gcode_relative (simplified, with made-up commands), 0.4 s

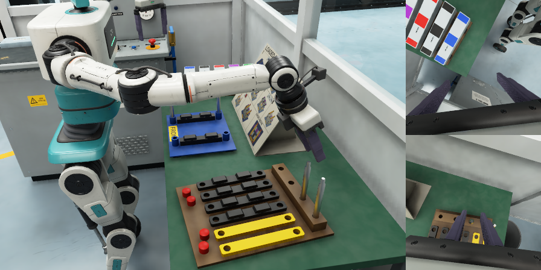R 679 -468 1022, 45 7 -89, 17 -98 1, 38. L 260 501 1072, 0 0 -100, -81 -59 0, 128. Base. Camera 336 -1135 1539, 7 84 -55, 99 -11 -4

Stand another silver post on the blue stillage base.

T1 G91 G1 X-0.6 Y0.5 Z-20.0
